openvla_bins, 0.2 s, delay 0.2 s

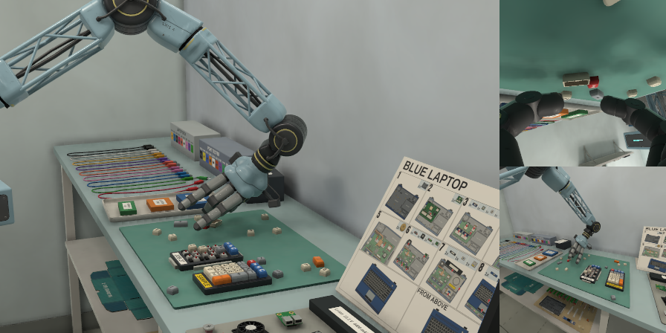R -85 114 1731, -63 67 39, -47 6 -88, 41, tips 0 -34 158, 30 124 157, 0 31 160, -30 125 157. Camera 561, -1 -97 -24

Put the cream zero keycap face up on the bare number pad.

128 128 128 128 128 128 69 128 128 128 128 128 128 128 128 128 128 128 128
